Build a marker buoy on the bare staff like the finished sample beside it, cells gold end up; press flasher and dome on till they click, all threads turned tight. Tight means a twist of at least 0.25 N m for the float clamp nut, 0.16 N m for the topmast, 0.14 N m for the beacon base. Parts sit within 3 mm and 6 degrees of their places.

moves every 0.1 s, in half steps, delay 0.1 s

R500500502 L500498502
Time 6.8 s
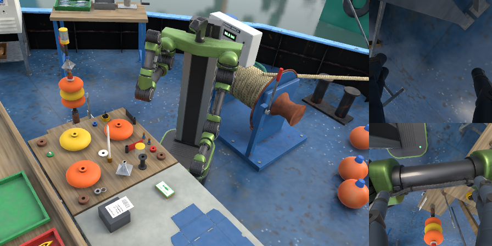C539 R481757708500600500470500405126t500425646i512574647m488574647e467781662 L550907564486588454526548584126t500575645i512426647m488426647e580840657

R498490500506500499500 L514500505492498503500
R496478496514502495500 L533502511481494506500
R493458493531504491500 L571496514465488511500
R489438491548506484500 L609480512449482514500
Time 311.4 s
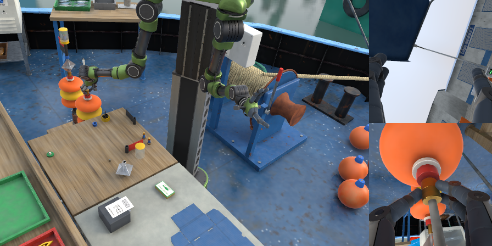C539 R364821711467590528420489440019t500481644i512516645m488517646e452744670 L603689514524441423518581444126t500575645i512426647m488426647e563743642

R494496495498662496500
R498494496498642496500t500511496i500492497m500490496
R500494498498598496500t500501500i500499500m500499500
Rt500499500i500501500m500501500
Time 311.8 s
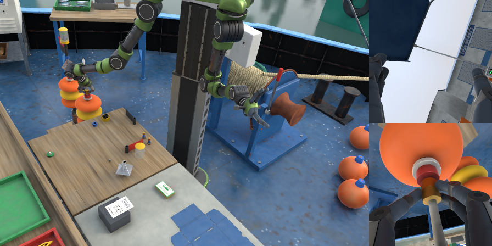C539 R364821711501590544403490522020t500480644i512516645m488518646e423732676 L603689514524441423518581444126t500575645i512426647m488426647e563743642

Rt500498500i500503500m500503500
hold
Rm500501500
R504498500498478500500
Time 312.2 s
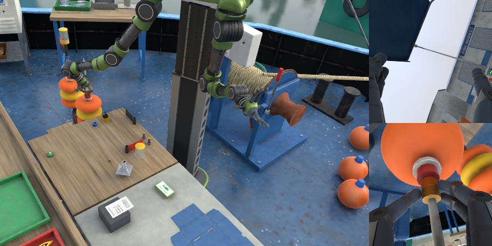C539 R364821711505590543405491531025t500478644i512519646m488520646e420731677 L603689514524441423518581444126t500575645i512426647m488426647e563743641

R506500503500434500500t500502500
R508502503500390500500
R510498503500360500500
R512496505502346500500
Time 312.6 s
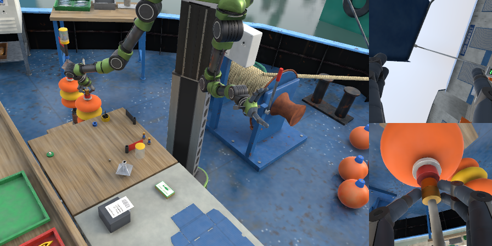C539 R364821711490590541400490498024t500478644i512519646m488520646e427735675 L603689514524441423518581444126t500575645i512426647m488426647e563743642

R511494507504338500500
R511494509504336500500t500502499
R509496509504336500500
R507496509504344500500t500499501i500502501
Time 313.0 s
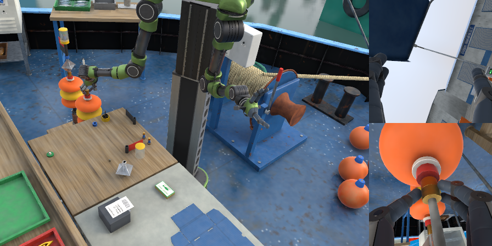C539 R364821712462590520435489424024t500478644i512519646m488520646e452744670 L604689514524442423518581444126t500575645i512426647m488426647e563743642

R505496508506356503500t500506498i500496499m500494498
R503496508506370503500t500515495i500489497m500487496
R503496510506400505500t500522491i500483494m500483494
R501496508506438505500t500520492i500486495
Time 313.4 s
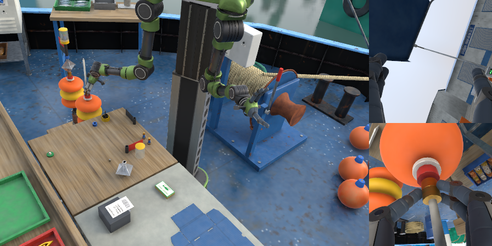C539 R364821712459590488505489401020t500480644i512517645m488518646e464745669 L603689514524441423518581444126t500575645i512426647m488426647e563743642

Rt500520492i500486495m500483494
R502496502502488502500t500514495i500490497m500488496
Rt500513495i500491497
Rt500515494i500489496m500486495
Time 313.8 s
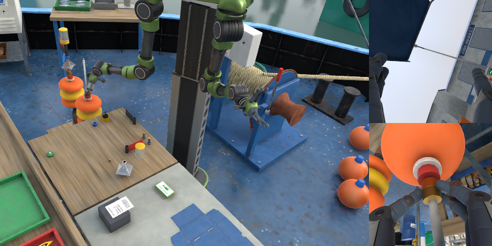C539 R364821712461590482524491403019t500481644i512517645m488518646e465745669 L603689514524441423518581444126t500575645i512426647m488426647e563743642

Rt500518493i500487495m500485494
Rt500520491i500485494m500483493
hold
R502496498500520500500
R502496496500554500500t500516494i500488496m500485495
R503496494500586500500t500513496i500491497m500488496
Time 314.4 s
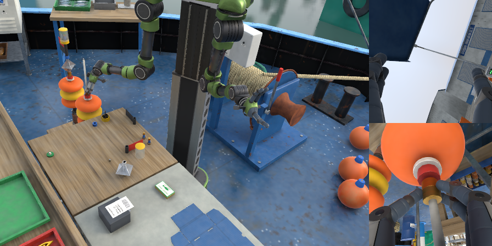C539 R364821712460590483521491403019t500481644i512517645m488518646e465745669 L603689514524441423518581444126t500575645i512426647m488426647e563743641

R503496494500616500500
R501496494502636500500t500516494i500489497m500486495
R497498494502652500500t500518492i500488496m500485494
R497498494502660500500t500520491i500486495m500483493
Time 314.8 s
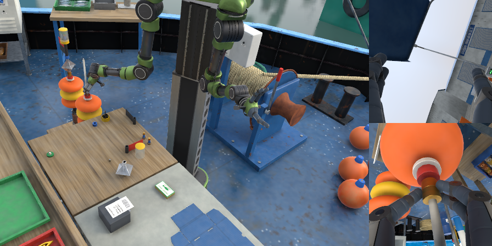C539 R365821711458590507463490408019t500481644i512516645m488518646e460745669 L603689514524441423518581444126t500575645i512426647m488426647e563743642

R497496494502662498500
R497496494500662498500
R496496496498662496500
R496496496498660496500t500516493i500488495m500485494
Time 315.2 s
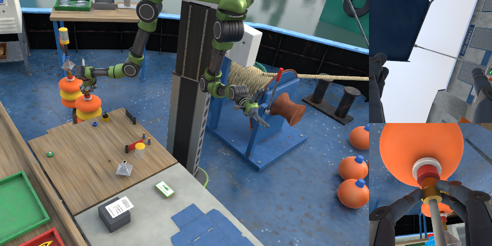C539 R364821711476590537406489466019t500481644i512517645m488518646e438740672 L603689514524442423518581444126t500575645i512426647m488426647e563743642

R498494498498624496500t500507498i500495499m500494498
R502494498498578496500t500499500i500501500m500501500
Rt500499500i500502500m500502500
Rt500499500i500502500m500502500
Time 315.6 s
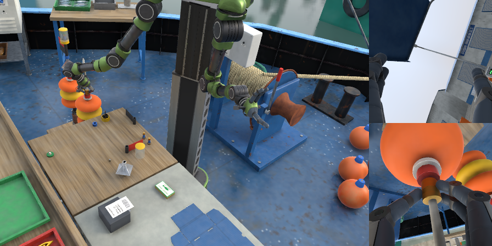C539 R364821711502590544404490525021t500480644i512517646m488518646e422732676 L603689514524441423518581444126t500575645i512426647m488426647e563743642

hold
R504498500500500500500i500501500
R504500500500462500500
R504500502500416500500t500501500
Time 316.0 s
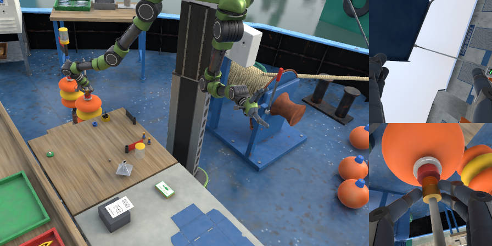C539 R364821711505590543405491531024t500478644i512519646m488520646e420731677 L603689514524442423518581444126t500575645i512426647m488426647e563743641

R508500503500374500500
R512498505500352500500t500502499
R513496507502342500500
R511494509504338500500
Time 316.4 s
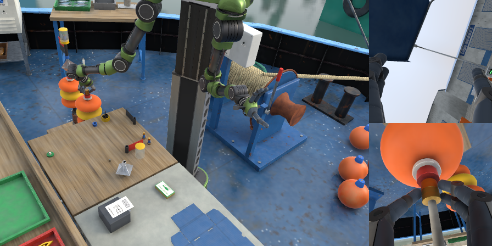C539 R364822711483591539402490480025t500478645i512519646m488520646e436739673 L603689514524442423518581444126t500575645i512426647m488426647e563743641

R509494509504338500500
R509496509504338500500t500497501i500500501m500498500
R507496509506348501500t500500501i500499500
R505498508504362502500t500509498i500492498m500492498
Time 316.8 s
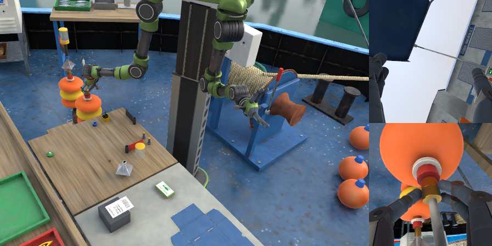C539 R364821712459591512451489414024t500479644i512520646m488520646e458745670 L603689514524442423518581444126t500575645i512426647m488426647e563743642

R503496508506380505500t500519493i500486495m500486495
R501496508504414504500t500521491i500484494m500484494
R501496508504456504500t500520491i500484494m500483493
R502496502502512502500
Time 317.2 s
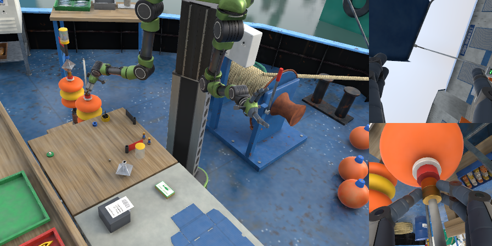C539 R365821712460590483519490402019t500481644i512517645m488517646e465745669 L603689514524441423518581444126t500575645i512426647m488426647e563743642

R502496498502558500500t500519492
R503496494502596500500i500485495m500484494
R501496494502624500500t500514495i500489497m500488496
R499496494502644500500t500516494i500488496m500486495
